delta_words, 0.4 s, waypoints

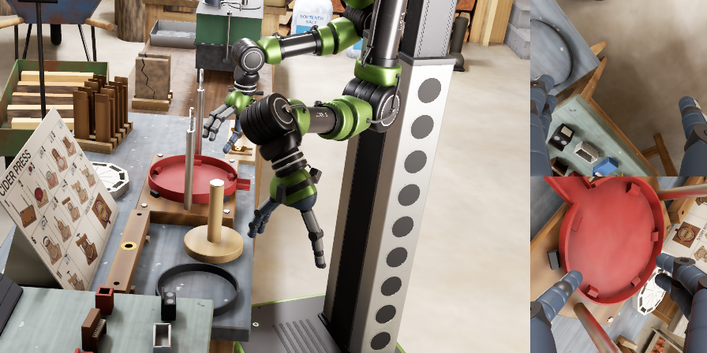R -57 772 1746, -41 77 -49, -46 -64 -61, 78, tips 0 -48 146, 12 47 147, -12 47 147. L 99 694 1129, 0 100 0, 77 0 -64, 126, tips 0 75 145, 12 -74 147, -12 -74 147. Base. Camera 905, 4 44 90, 100 -8 0

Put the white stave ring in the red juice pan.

R left 88 up 1 near 45 tipaway 14 ccw 28 tipright 4 open 48t500471498i500530498m500529498 L left 1
